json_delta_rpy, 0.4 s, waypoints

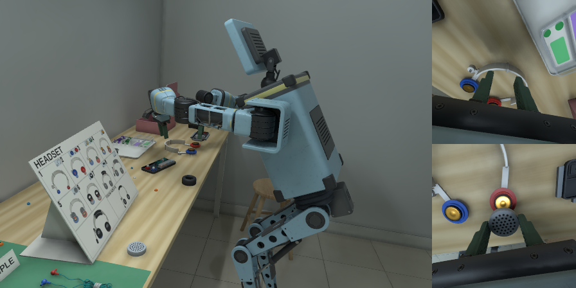R 512 -154 72, 1 1 -100, 31 -95 -1, 51. L 638 11 84, -13 -20 -97, 85 -53 0, 38. Base. Camera -253 1421 586, 37 -88 -30, -90 -42 10

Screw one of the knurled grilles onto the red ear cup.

{"right": {"position": {"x": 21.6, "y": 3.4, "z": -25.4}, "grip": 0.37}, "left": {"position": {"x": -5.2, "y": -8.2, "z": -36.5}, "grip": 0.12}, "base": {"forward": 0.2, "left": 0.1, "turn_left": 0.0}}
